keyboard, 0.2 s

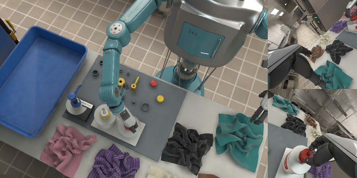R -20 1127 284, 0 100 1, 61 1 -79, 32, tips 15 23 125, 24 71 125, 6 71 125. L 501 954 303, 0 100 0, 43 0 91, 96, tips 15 12 123, 21 -106 124, 4 -106 125. Base. Camera 2198, 0 93 37, 100 0 0

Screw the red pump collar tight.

R> f5 q7
